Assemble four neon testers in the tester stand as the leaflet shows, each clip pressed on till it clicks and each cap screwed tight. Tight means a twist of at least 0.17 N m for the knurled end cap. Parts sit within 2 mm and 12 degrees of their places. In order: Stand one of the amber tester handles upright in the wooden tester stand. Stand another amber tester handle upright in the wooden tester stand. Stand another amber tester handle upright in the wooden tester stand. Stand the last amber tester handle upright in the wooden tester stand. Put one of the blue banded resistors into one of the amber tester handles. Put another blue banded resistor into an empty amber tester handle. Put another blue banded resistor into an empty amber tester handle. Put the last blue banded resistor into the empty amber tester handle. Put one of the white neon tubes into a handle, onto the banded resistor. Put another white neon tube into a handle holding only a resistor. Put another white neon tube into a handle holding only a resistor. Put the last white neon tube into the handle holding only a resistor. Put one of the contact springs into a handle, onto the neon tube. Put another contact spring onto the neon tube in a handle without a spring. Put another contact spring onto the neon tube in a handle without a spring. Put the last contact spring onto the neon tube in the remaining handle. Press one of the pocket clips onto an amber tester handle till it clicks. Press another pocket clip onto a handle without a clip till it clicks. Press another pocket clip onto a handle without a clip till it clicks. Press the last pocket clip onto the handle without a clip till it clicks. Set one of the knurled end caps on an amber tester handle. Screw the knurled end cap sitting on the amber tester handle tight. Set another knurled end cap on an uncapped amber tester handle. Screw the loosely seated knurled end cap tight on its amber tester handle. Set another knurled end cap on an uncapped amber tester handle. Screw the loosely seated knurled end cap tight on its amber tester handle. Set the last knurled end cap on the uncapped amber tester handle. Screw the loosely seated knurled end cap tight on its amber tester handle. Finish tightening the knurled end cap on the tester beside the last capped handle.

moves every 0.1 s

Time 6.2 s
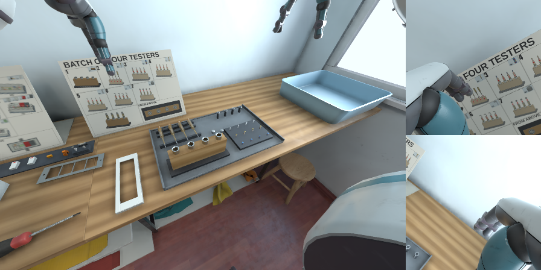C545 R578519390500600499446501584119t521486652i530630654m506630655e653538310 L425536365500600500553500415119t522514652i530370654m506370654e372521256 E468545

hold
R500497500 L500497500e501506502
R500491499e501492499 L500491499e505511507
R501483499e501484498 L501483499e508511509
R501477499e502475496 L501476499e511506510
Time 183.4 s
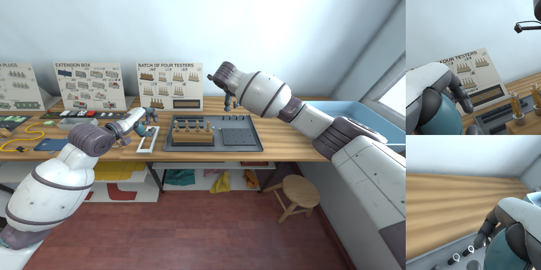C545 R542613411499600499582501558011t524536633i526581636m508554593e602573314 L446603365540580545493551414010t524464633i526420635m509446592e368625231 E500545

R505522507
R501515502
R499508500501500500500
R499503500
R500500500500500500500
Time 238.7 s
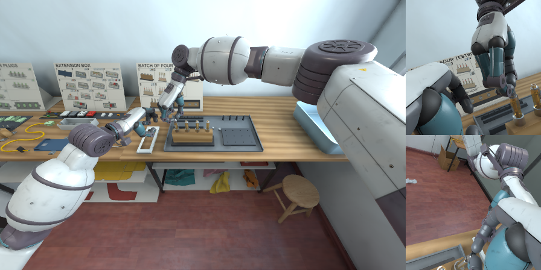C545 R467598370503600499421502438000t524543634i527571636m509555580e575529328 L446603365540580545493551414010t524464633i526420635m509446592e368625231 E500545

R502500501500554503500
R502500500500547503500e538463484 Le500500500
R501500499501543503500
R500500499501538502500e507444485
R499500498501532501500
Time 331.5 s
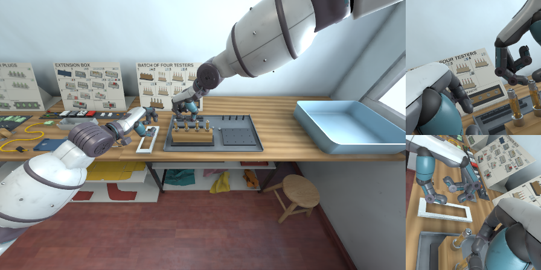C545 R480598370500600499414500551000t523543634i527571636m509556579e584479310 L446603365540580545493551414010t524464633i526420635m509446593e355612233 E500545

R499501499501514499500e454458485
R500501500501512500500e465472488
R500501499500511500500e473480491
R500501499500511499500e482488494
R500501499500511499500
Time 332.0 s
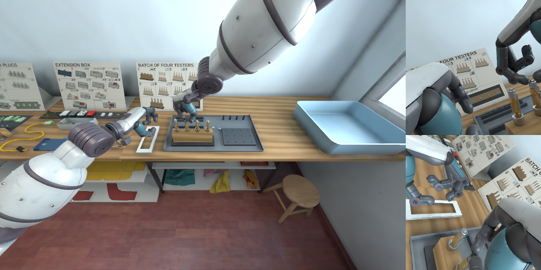C545 R481598370500600499428500570000t523543634i527571636m509556579e570466305 L447603365540580545493551414010t524464633i526420635m509446593e356612233 E500545

R500501500501511499500
R500501500501511500500e509507504
R500501501500511500500
R499501500500512500500
R499501500500522499500
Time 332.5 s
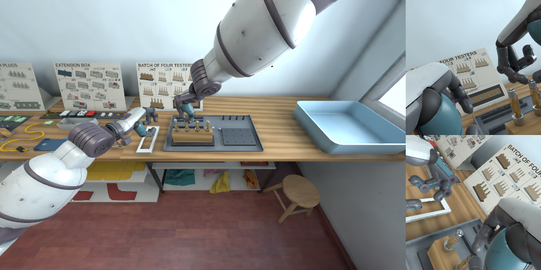C545 R481598370500600499445501583000t523543634i527571636m509556579e572468306 L447603365540580545493551414010t524464633i526420635m509446593e356612233 E500545

R500500499501537500500e496509507
R500500499501548500500e475503506
R500501498501555499500e454497504
R499501498500557498500
R499500498500555498500e464520516
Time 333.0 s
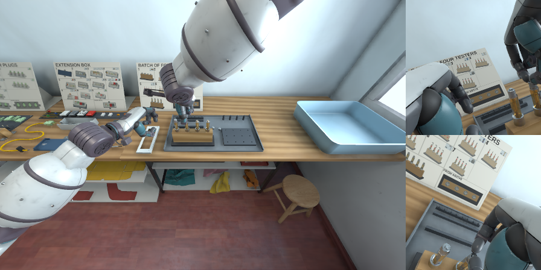C545 R482598369499600500529500596000t523543634i527571636m509556579e560470309 L447603365540580545493551414010t524464633i526420635m509446593e356612233 E500545

R499500499500552498500e488546529
R501501499500552499500e494559533
R501501499500553499500
R499501498499552498500e473539518
R497500498499548498500
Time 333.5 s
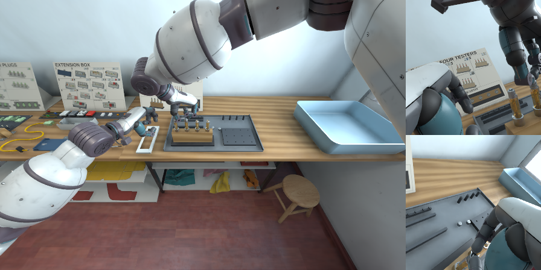C545 R482598369499600501589500545000t523543634i527571636m509556579e552491320 L447603365539580545493551414010t524464633i526420635m509446593e356612233 E500545

R499501499499540498500
R500501500499530499500
R500501499499519499500e486507502
R500501499500511499500
R500500500500505499500
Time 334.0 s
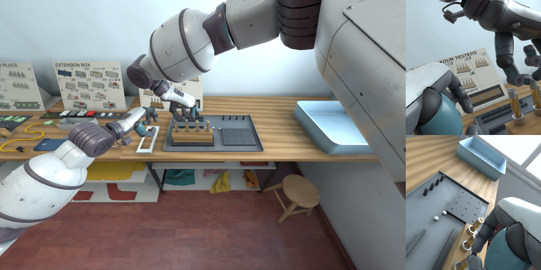C545 R481598368501600501600499498000t524543634i527571636m509556579e545498323 L447603365540580545493551414010t524464633i526420635m509446593e356612233 E500545

hold
hold
hold
hold
R500500499500503500500t501505498i501496498
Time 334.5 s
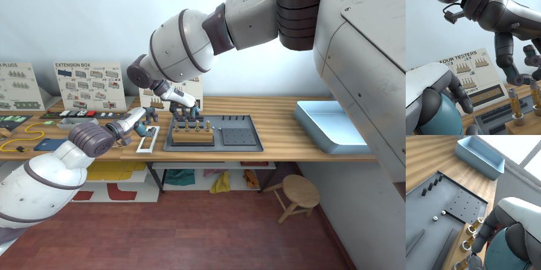C545 R482598368501600500600499497000t524543634i527571636m509556579e545498323 L447603365540580545493551414010t524464633i526420635m509446593e356612233 E500545

R500500499500506500500t500501499i500499499
R500501500500503500500t500499500i500501500
R500501500500496500500
R500500500500485500500t500498500i500502500
R501499500500475500500t500497500i499504500m500499503
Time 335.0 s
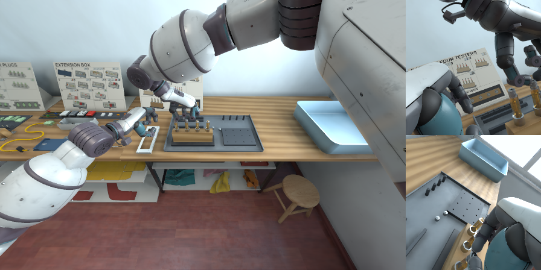C545 R482598368501600500600499506002t523542634i527573636m509556579e546498323 L447603365540580545493551414010t524464633i526420635m509446593e356612233 E500545

R501499500500462500500t500497500i499504500m500499507e519484495
R502500501500453500500m500498509e535493498
R502499501500446500500t501500500m500500508e553506501
R502501502500443501500m499500506e563511500
R501500503500442502500
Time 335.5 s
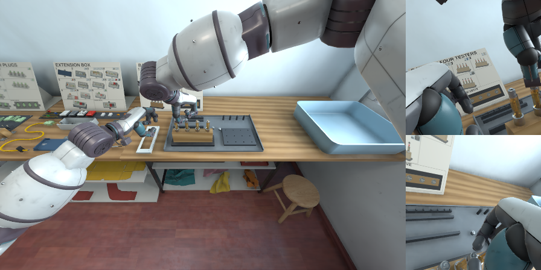C545 R482598369502600499560499580005t524540634i526576636m508554591e564497322 L447603365540580545493551414010t524464633i526420635m509446593e356612233 E500545

R500500502500441502500m500500502e562499489
R499499501500441501500
R500499500500442502500m500501501e559507486
R500499501500448502500
R501499502500454503500m500500501e541508488
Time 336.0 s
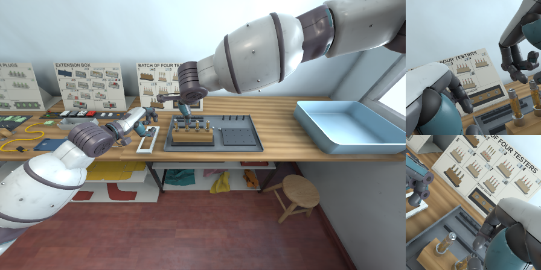C545 R481598369502600500467501594005t524540634i526576636m508555592e591499317 L446603365540580545493551414010t524464633i526420635m509446593e356612233 E500545

R499500501499459502500
R499499501499464502500e520504493
R499500501499469502500
R500500502499473502500
R499500502500474502500
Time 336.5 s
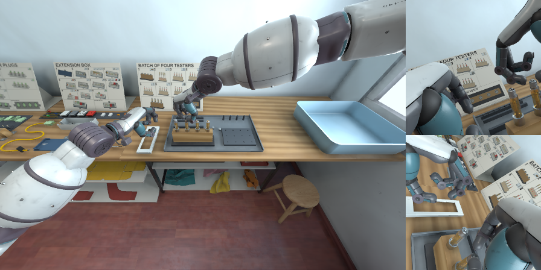C545 R481598370501600500421501561005t524540634i526576636m509554593e601502314 L447603365540580545493551414010t524464633i526420635m509446593e356612233 E500545

R499500501500473502500e514531503
R500500501499472501500
R500501501498472500500
R499499501499472501500
R499500500499469501500
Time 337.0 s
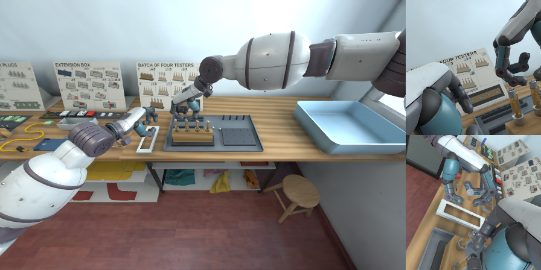C545 R480598370500600500401500517005t524540634i526576636m509554593e605519317 L447603365540580545493551414010t524464633i526420635m509446593e356612233 E500545

R500500500499464500500e487538511
R499501500499461500500
R498500500499455500500e466528516
R498502499499449499500
R497500499499444499500e441515520
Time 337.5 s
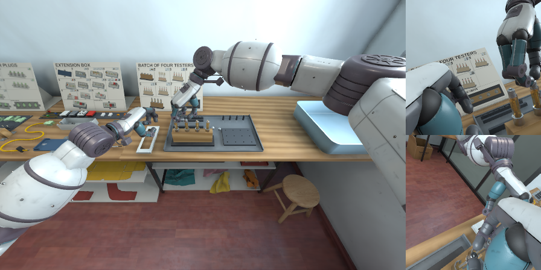C545 R480598369499600500418499443005t524540634i526576636m509554593e593536323 L447603365539580545493551414010t524464633i526420635m509446593e356612233 E500545

R497500498499442498500
R498499498499441498500e431500516
R499500497499442497500
R500500498500446497500e444491507
R499499498500451497500e453481503
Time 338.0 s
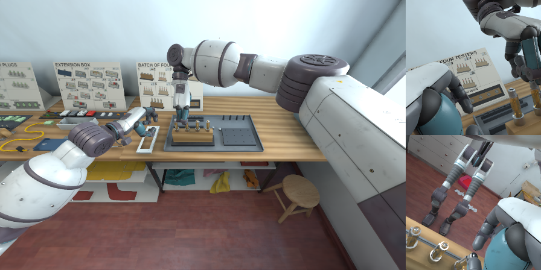C545 R480598369498600499503499400005t524540634i526576636m509554593e565537330 L447603365540580545493551414010t524464633i526420635m509446593e356612233 E500545

R500499499500461497500e464477501
R500499498500471497500e475481500
R501500500500482498500e484482499
R501500500500489499500
R501499501501495499500e495488499
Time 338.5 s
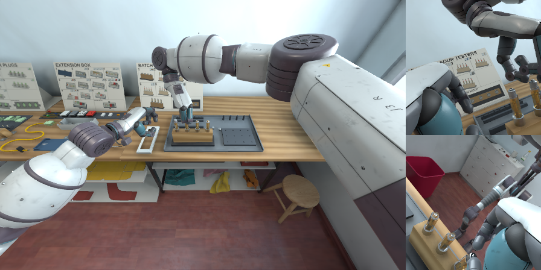C545 R480598368500600499541499409005t524540634i526576636m509554593e553528330 L447603365540580545493551414010t524464633i526420635m509446593e356612233 E500545

hold
hold
hold
Rt500501500i500499500
Rt500504500i501495500
R499500499t500505500i501494500
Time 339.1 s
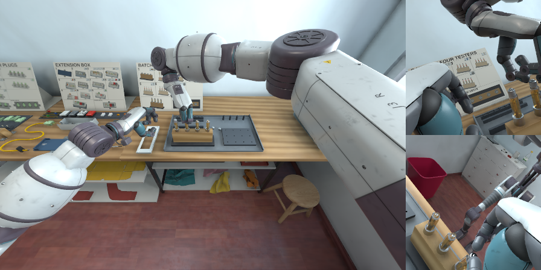C545 R480598368501600500541499409001t524543634i527573636m509554593e553527330 L447603365540580545493551414010t524464633i526420635m509446593e356612233 E500545

Rt500504500i501494500
Rt500504500i501494500
R500500500t500501498i500497498m500500499
Rt500504496i500496496m500500497
Rt501507495i501494495m500499496
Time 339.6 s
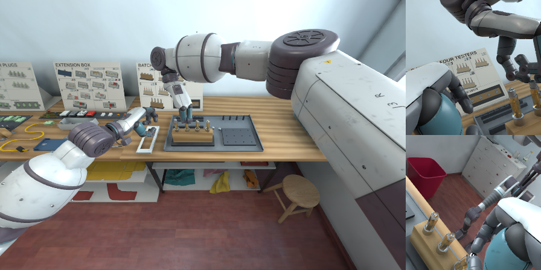C545 R480598368501600500541499409000t524543634i527571636m509554592e553527330 L447603365540580545493551414010t524464633i526420635m509446593e356612233 E500545

Rm500500496
R500500500500506500500i501493497m500500496
R500500500500514500500m500500496
R500500501500526500500m500500496e515504500
R500500502500536501500
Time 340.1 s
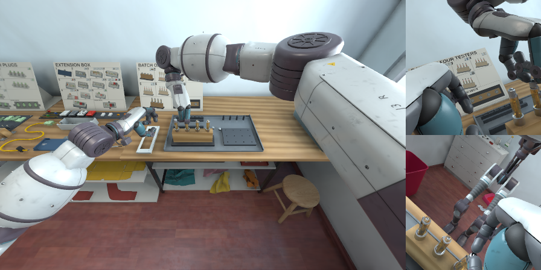C545 R480598368502600500517500401000t524543633i527571636m509554584e556528330 L447603365540580545493551414010t524464633i526420635m509446593e356612233 E500545

R501500502500547501500m500500496e538502498
R501500502500555501500
R501499502500559501500m500500496e559499492
R501500502500560502500e565494487
R501499502500560502500m500501498e564484483
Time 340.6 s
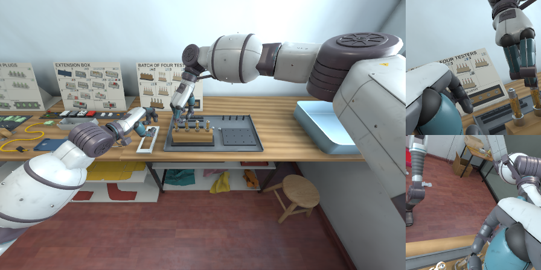C545 R479598369503600499429501430000t525543633i527571636m509554579e579527327 L447603365540580545493551414010t524464633i526420635m509446593e356612233 E500545

R501499501500560503500
R502499501501556503500e551471479 Le500500501
R502499500501550503500
R501499499501545502500e517447481
R500500499501539502500
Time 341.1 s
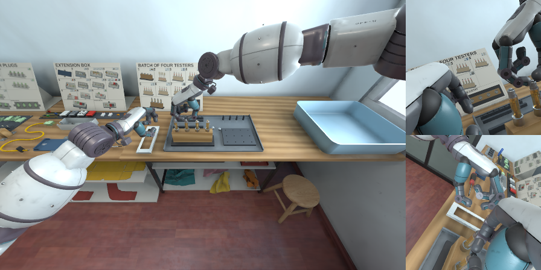C545 R480598370501600498401501512000t524543633i527571636m509555579e598510318 L446603365540580545493551414010t524464633i526420635m509446593e355612233 E500545

R500499499501533501500
R499501498501529501500e469432484
R499501498501527500500
R500500499501523500500
R500500499501517499500e446446482
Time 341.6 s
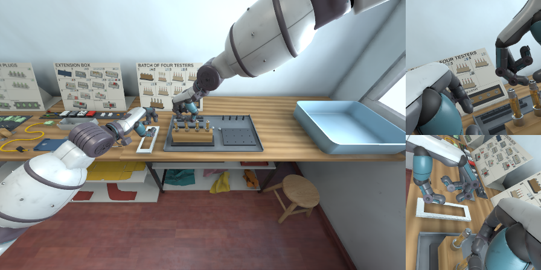C545 R481598370499600499417500556000t524543633i527570636m509555579e582477310 L447603365540580545493551414010t524464633i526420635m509446593e356612233 E500545

R501500500501513499500e458464486
R501500499500511499500e469476489
R500500499500511500500e479485492
R500501499500511499500e490493496
R500500499501511499500
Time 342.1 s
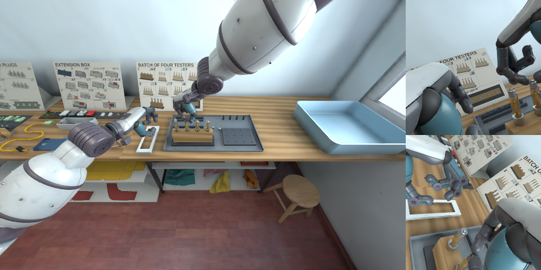C545 R481598370500600499430501571000t524543633i527570636m509555579e570466305 L447603365540580545493551414010t524464633i526420635m509446593e356612233 E500545

R500500500501511499500
R500500500501511500500
R500500500500512500500
R500500499500517500500
R500500499500531499500e496505505
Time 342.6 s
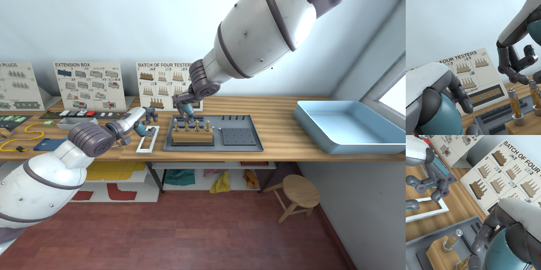C545 R481598369499600499450501587000t524543633i527570636m509555579e574470307 L447603365540580545493551414010t524464633i526420635m509446593e356612233 E500545

R500500499501543499500e479501505
R500500498501550499500e463497504
R499500498501551499500e468511512
R500500498500552499500e476527520
R501501498500551499500
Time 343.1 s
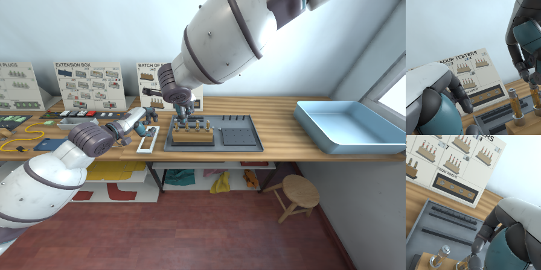C545 R482598369499600500534501594000t524543633i527570636m509555579e564475312 L447603365540580545493551414010t524464633i526420635m509446593e356612233 E500545

R500501499500551498500e475538523
R498500498500552498500e476544524
R499502498499553498500
R500502499499551498500e470534515
R499501498499546498500
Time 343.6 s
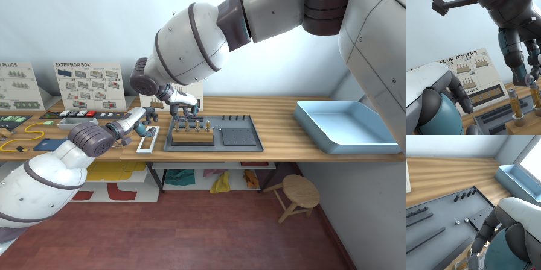C545 R482598368500600501595500532000t524543633i527570636m509555579e552493321 L447603365539580545493551414010t524464633i526420635m509446593e356612233 E500545

R499501498499536499500
R500501499499526499500
R500501500499517499500
R500500500499510499500e492504501
hold
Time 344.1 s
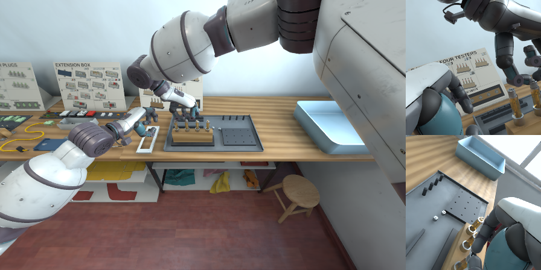C545 R482598368501600500600499497000t524543633i527571636m509555579e546500324 L447603365540580545493551414010t524464633i526420635m509446593e356612233 E500545

hold
hold
R500500500500503500500t500506498i501495497m500501500
R499500500500506500500t500502499i500498499m500501500
R499500500500503500500t500499500i500501500m500499500
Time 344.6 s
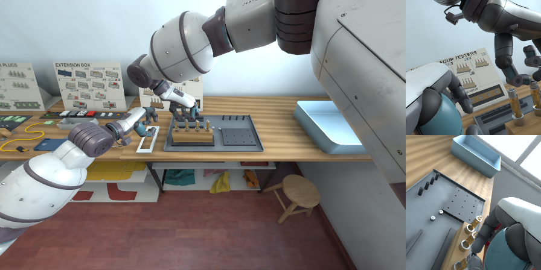C545 R481598368501600500600499492000t524543633i527571636m509556579e545500324 L447603365540580545493551414010t524464633i526420635m509446593e356612233 E500545

R500500500500496500500m500499500
R501500500500485500500t500498500i500501500
R501500500500475500500t500497500i499505500m500499505e510487496
R501500500500462500500m500500507
R502500501500453500500t500499500m500500507e534488496
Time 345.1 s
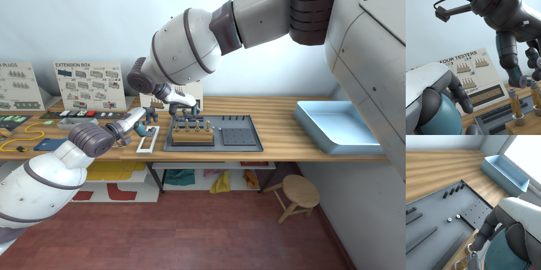C545 R482598368502600500597498525004t524540633i526575636m509554583e549496323 L447603365540580545493551414010t524464633i526420635m509446593e356612233 E500545

R502500501500446501500i500501499m500500508e550500499
R502499502500443501500m500500507e563511500
R502499502501441501500
R501500502501441502500
R499500501500441502500e563503487
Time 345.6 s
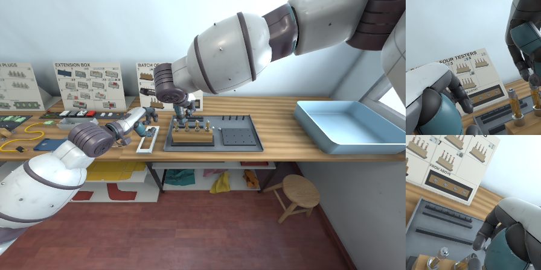C545 R482598369502600500532499595005t524540633i526576635m509554592e576498321 L447603365540580545493551414010t524464633i526420635m509446593e356612233 E500545

R499500500500443502500m500500501
R500499501500448502500e550507486
R501501501499454502500
R500500502499459502500e529505490
R500501501499465502500
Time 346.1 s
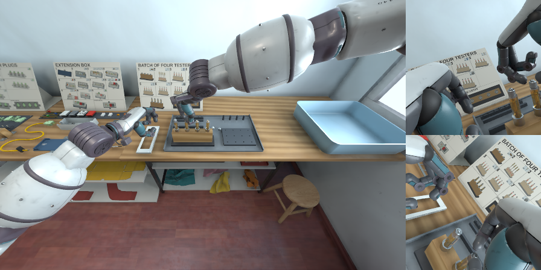C545 R481598369502600500442501582005t524540633i526576635m509554593e597500315 L447603365540580545493551414010t524464633i526420635m509446593e356612233 E500545

R499500501499470502500
R500500501499472502500
R499500501499473502500
R500500502499473501500
R500500502499473501500
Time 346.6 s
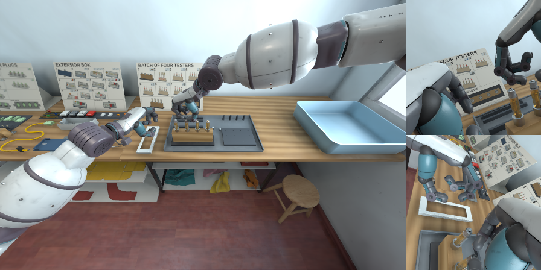C545 R481598370501600500411501545005t524540633i526576635m509554593e603507315 L447603365540580545493551414010t524464633i526420635m509446593e356612233 E500545

R500501501499472501500
R500501500499472501500
R500501500499469500500
R499500500499464500500
R498501500499461500500e477536514
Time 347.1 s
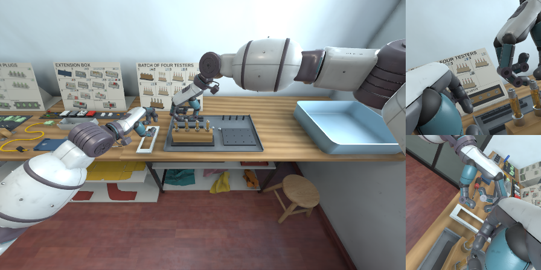C545 R480598369500600500400500490005t524540633i526576635m509554593e604528319 L447603365539580545493551414010t524464633i526420635m509446593e356612233 E500545

R498501500499455500500e466528516
R498501499499449499500
R498500499499444499500e441514520
R498501499499442498500
R498500498499442498500e433499515
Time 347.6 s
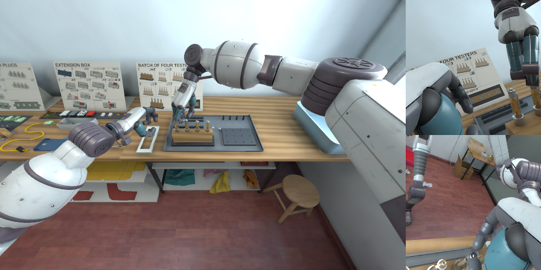C545 R480598369498600500448499415005t524540633i526576635m509554593e582538327 L447603365539580545493551414010t524464633i526420635m509446593e356612233 E500545

R499501497499442497500
R500499498500446497500e444491507
R500500498500451497500e452482504
R500500499501461497500e465474501
R500499499501471497500e473473500
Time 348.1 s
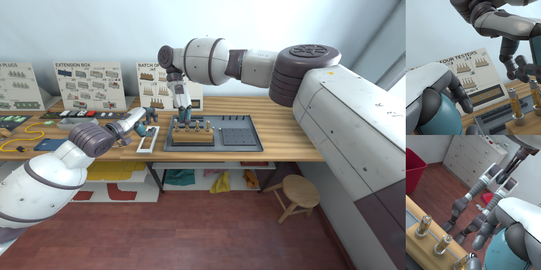C545 R480598368499600499528499404005t524540633i526576635m509554593e558533330 L447603365540580545493551414010t524464633i526420635m509446593e356612233 E500545

R501499500501482497500e483479499
R501499500500489498500
R501500500500495499500
hold
hold
hold
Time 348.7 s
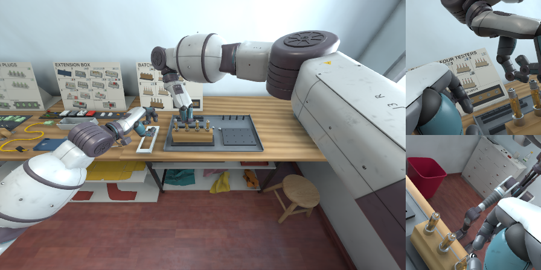C545 R480598368501600499541499409005t524540633i526576635m509554593e553527330 L447603365540580545493551414010t524464633i526420635m509446593e356612233 E500545

Rt500501500
Rt500504500i500496500
R500501500t500505500
Rt500504500i501495500
Rt500503500i501495500
Rt500500499i500499499
